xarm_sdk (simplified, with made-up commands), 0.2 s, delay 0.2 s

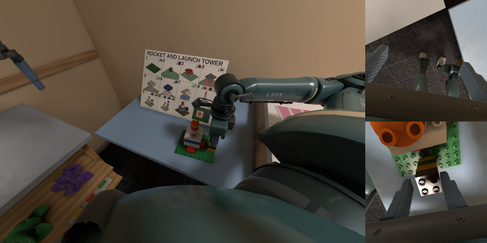R 276 -282 880, -3 -1 -100, 67 -75 -2, 42. L 559 208 1086, 0 1 -100, 0 -100 -1, 110. Base. Head -30 46. Camera 99 -41 1254, 60 -35 -72, -50 -87 0
right.set_servo_cartesian([275.9, -281.8, 880.3, -179.1, 1.6, 41.9])
right.set_gripper_position(328)
left.set_servo_cartesian([559.3, 208.0, 1085.7, -179.6, 0.0, 0.1])
left.set_gripper_position(850)
base.move(0.0, 0.0, 0.0)
head.move(-30.0, 45.8)

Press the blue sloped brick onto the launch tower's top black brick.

right.set_servo_cartesian([276.5, -282.4, 922.7, -179.1, 1.6, 42.1])
left.set_servo_cartesian([559.2, 208.2, 1085.6, -179.6, 0.0, 0.1])
base.move(-0.1, 0.0, 0.0)
